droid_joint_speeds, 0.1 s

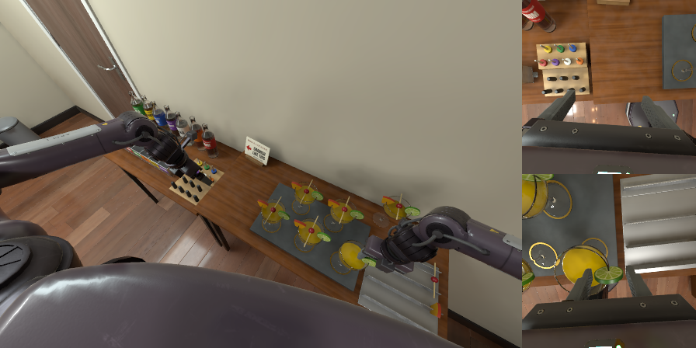R joints 67 72 -102 118 -62 -21 -31, 330 -295 167, 0 0 -100, -30 -95 0, 55. L joints 64 77 -80 106 -58 -10 89, 473 342 243, 27 -13 -96, -43 -90 0, 110. Torso joints 941. Base. Camera 126 17 822, 56 13 -81, 23 -97 0

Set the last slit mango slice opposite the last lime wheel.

[0.00, 0.00, 0.00, 0.00, 0.00, 0.00, 0.00, 0.50, 0.00, 0.00, 0.00, 0.00, 0.00, 0.00, 0.00, 0.00, 0.000, 0.000, 0.000, 0.00]
